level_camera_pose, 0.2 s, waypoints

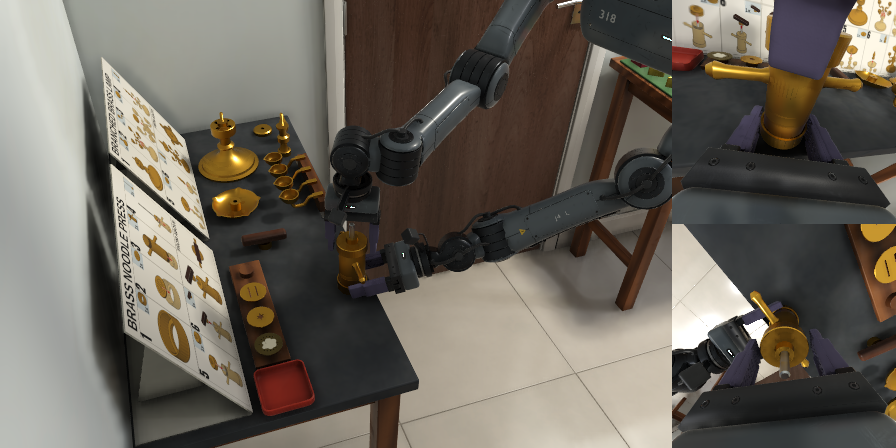R 14 837 938, -1 100 0, -99 -1 13, 69. L 17 932 937, -96 26 -7, -8 0 100, 59. Base. Camera 1750, -1 64 76, 100 2 0
R503709484499600500401499513069 L504733484404526493492500600059 B500500500

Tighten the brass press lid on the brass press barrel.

R503709484499600500407499462069 L504733484404526492492500600050
